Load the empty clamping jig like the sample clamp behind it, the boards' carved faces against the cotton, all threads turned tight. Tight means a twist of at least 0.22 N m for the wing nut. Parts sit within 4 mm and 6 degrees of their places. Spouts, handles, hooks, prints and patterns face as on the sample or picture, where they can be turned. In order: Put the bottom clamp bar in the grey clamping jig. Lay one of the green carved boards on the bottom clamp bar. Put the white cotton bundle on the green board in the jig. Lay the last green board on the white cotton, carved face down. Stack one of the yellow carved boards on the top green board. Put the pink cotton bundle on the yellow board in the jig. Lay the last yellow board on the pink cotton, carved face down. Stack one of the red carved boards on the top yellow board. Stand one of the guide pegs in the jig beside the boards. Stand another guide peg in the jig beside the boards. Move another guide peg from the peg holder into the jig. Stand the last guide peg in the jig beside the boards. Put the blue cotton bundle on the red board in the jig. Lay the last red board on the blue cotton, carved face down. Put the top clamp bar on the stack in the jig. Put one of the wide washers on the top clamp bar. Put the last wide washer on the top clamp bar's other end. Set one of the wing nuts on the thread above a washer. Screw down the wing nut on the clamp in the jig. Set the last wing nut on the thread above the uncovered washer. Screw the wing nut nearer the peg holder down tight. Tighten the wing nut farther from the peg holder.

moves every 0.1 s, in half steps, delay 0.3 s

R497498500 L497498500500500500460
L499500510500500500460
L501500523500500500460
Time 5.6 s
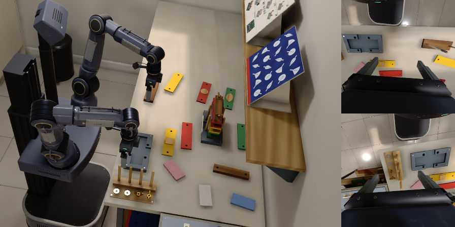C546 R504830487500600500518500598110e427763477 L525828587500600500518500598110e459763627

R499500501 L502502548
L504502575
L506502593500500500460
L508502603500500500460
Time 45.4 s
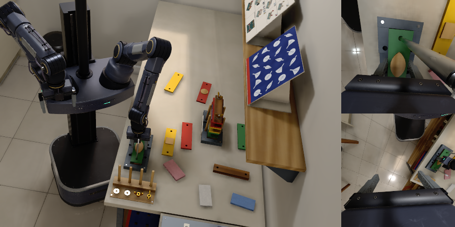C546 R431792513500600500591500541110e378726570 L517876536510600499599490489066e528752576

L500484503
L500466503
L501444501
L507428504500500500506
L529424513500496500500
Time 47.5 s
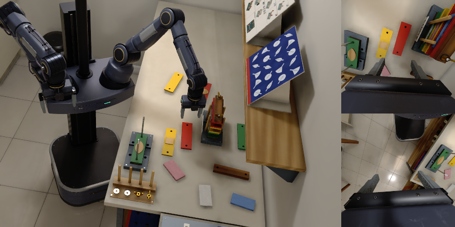C546 R431792513500600500591500541110e378726570 L581834559503600500598498517073e542739618

L580480531500490500500
L553496522500492500500
L529510513
L509514505
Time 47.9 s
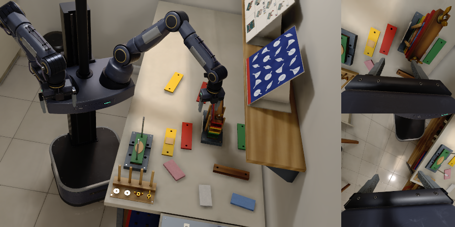C546 R431792513500600500591500541110e378726570 L601828567500600499597500525073e548744619

hold
hold
hold
hold
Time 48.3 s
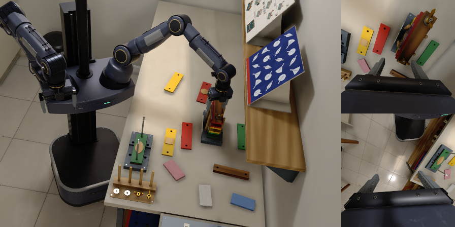C546 R431792513500600500591500541110e378726570 L607829569500600500596500528073e550746618

hold
L496496499
hold
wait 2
B503499495
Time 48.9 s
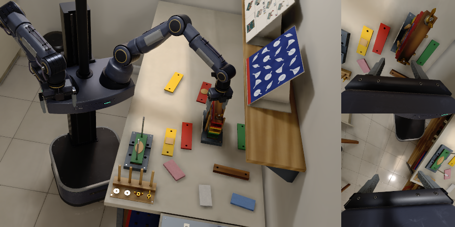C546 R431792513500600500591500541110e378726570 L606829569500600500596500528073e550746618

B512495482
B525489464
B537483448
B543480438
B545479435
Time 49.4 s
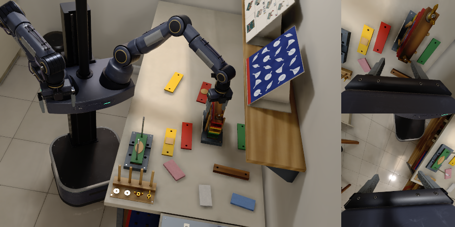C546 R428792511500600500592500538110e376726568 L605829561500600499597500525073e550746607

B540482441
B532486453
B520491470
hold
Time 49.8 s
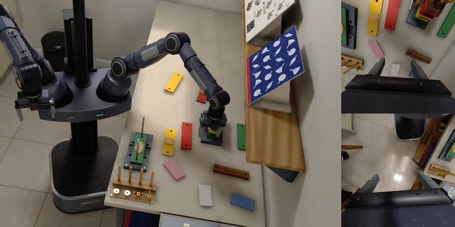C546 R407793494500600500598500522110e366726561 L590829513500600500600500508073e544746569

hold
hold
hold
hold
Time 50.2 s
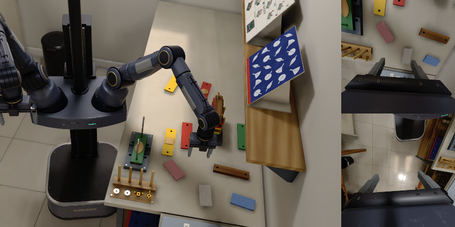C546 R398792489500600500599500515110e362726560 L582829495501600500600499501073e541745558

hold
hold
hold
L503510497
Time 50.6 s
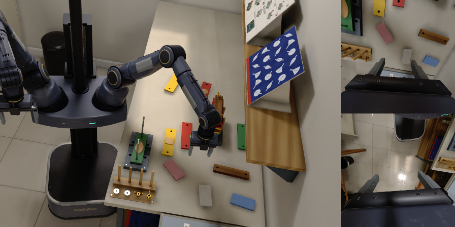C546 R398792489500600500599500515110e363726559 L582829495500600500600500501073e541746558

L510528490
L520554481
L530572473
L534586469
